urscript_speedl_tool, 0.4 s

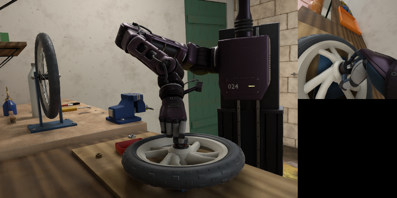R 65 187 570, 0 100 1, -6 1 -100, 26, tips 13 13 91, 13 66 92, 5 37 54, -8 35 48, -18 35 43. Base. Camera 278, -1 12 99, 100 6 0

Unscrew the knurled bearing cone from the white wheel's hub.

speedl(in_tool([-0.001, -0.002, -0.001, -0.01, 0.00, 1.83]), a=5)
rq_move(175)
set_thumb([0.000, 0.000, 0.000])
set_index([0.000, 0.000, 0.000])
set_middle([0.000, 0.000, 0.005])
set_ring([0.000, 0.000, 0.002])
set_little([0.000, 0.000, 0.000])
set_base([0.000, 0.000, 0.000])
